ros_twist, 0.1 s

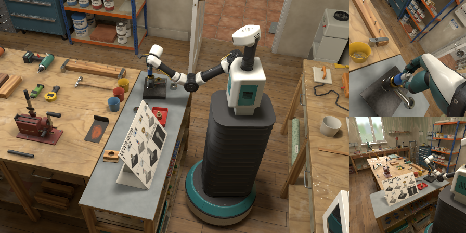R 551 -358 201, 0 0 -100, 32 -95 0, 15, tips 15 31 124, 24 61 125, 6 60 125, -10 42 56, -22 42 51. Base. Camera 439 1469 1607, -3 -70 -72, -100 1 2

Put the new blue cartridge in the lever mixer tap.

twist: {linear: {x: -0.009, y: -0.004, z: -0.024}, angular: {x: -0.09, y: 0.01, z: 0.00}}
gripper: {position: 0.000}
thumb: {thumb_x: 0.000, thumb_y: 0.000, thumb_z: 0.000}
index: {index_x: 0.000, index_y: 0.000, index_z: 0.000}
middle: {middle_x: 0.000, middle_y: 0.000, middle_z: 0.000}
ring: {ring_x: 0.000, ring_y: 0.000, ring_z: 0.000}
little: {little_x: 0.000, little_y: 0.000, little_z: 0.000}
cmd_vel: {linear: {x: 0.000, y: 0.000}, angular: {z: 0.00}}
